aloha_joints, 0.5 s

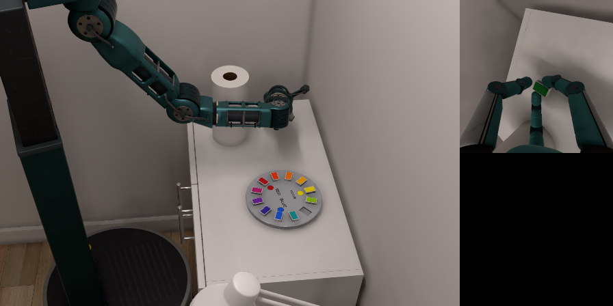R joints 20 30 57 75 -82 89, 602 14 47, 26 51 -82, -37 -73 -57, 21, tips 0 -17 153, 17 10 153, -17 10 153. Torso joints 687. Base. Camera -79 -1288 1255, 27 67 -69, 93 -37 0
[0.343, 0.528, 0.993, 1.311, -1.431, 1.553, 0.14, 0.000, -0.017, 0.153, 0.017, 0.010, 0.153, -0.017, 0.010, 0.153, 0.687, 0.000, 0.000, 0.000]

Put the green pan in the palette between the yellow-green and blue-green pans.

[0.600, 0.412, 1.247, 1.318, -1.721, 1.616, 0.04, 0.000, -0.018, 0.153, 0.014, 0.008, 0.152, -0.015, 0.008, 0.152, 0.686, 0.000, 0.000, 0.000]
